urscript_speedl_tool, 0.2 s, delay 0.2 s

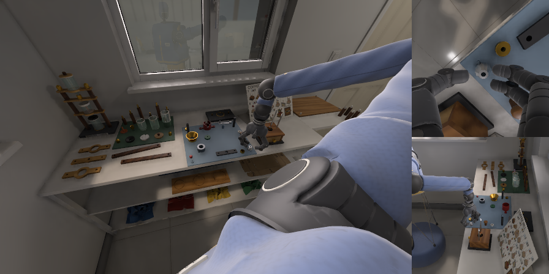R 274 597 585, 0 100 0, -86 0 51, 38, tips 0 -31 159, 15 29 160, -15 29 160. Base. Camera 629, 0 66 75, 100 0 0

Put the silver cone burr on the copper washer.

speedl(in_tool([0.000, 0.004, 0.016, 0.00, 0.00, 0.00]), a=5)
rq_move(192)
set_thumb([0.000, 0.000, 0.000])
set_index([0.000, 0.000, 0.000])
set_middle([0.000, 0.000, 0.000])
set_base([0.000, 0.000, 0.00])
